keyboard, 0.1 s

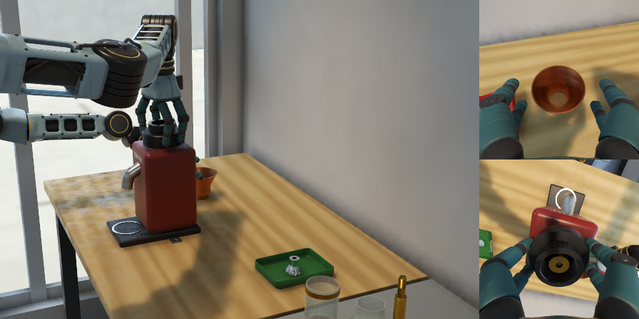R -164 419 1383, 0 100 0, -65 0 76, 68, tips 20 -42 130, 19 43 131, -19 42 131, -19 -42 131. L -114 575 1565, 81 58 10, 13 0 -99, 112, tips 19 64 131, 19 -64 131, -19 -58 132, -19 57 131. Base. Camera 642, 0 33 95, 100 -1 0

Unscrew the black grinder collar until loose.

R> q11 x15 L> a10 r8 s1 x9
